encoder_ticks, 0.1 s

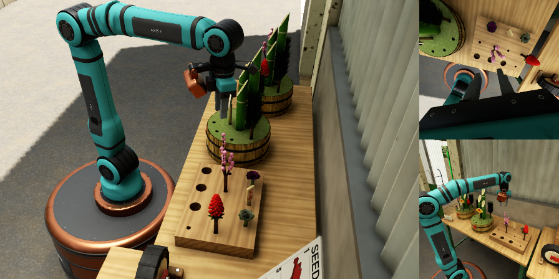R joints 27 -9 96 -1 93 132, 501 -232 359, -2 -1 -100, 35 -94 1, 35. Camera 525 -1152 971, -5 79 -62, 100 6 0
2359,1945,3145,2035,3105,3549,35

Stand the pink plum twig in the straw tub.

2378,1949,3182,2047,3050,3667,35
